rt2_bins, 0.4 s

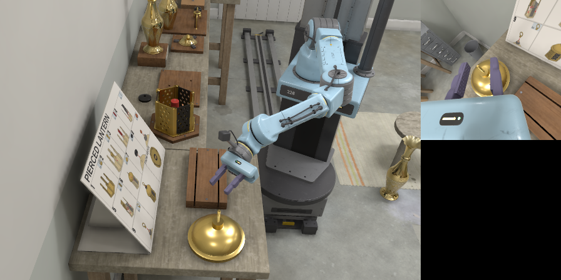R 912 -52 168, 90 -26 -34, -30 -95 -5, 39. Base. Camera 1686 245 986, -71 -30 -63, -43 90 6

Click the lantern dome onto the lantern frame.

0 137 138 85 116 119 161 117 128 128 128
